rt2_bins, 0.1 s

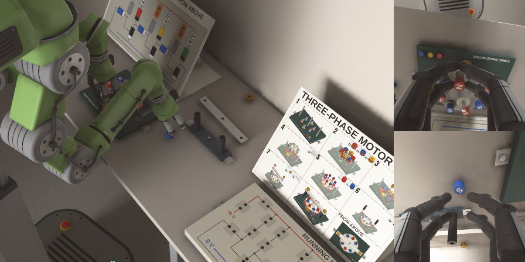R 425 -207 832, 27 -10 -96, 37 93 1, 24, tips 18 -20 147, 18 20 146, -18 20 147, -18 -20 146. L 355 12 877, -2 0 -100, 13 99 0, 0, tips 18 5 146, 18 -8 146, -18 -15 147, -18 17 146. Base. Camera -352 -910 2005, 52 41 -75, 62 -78 0

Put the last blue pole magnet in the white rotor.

0 128 128 126 128 128 128 206 128 127 128 128 129 128 128 129 128 128 128 128 128 128 125 128 128 128 255 128 128 128 128 128 128 128 128 128 128 128 128 128 128 128
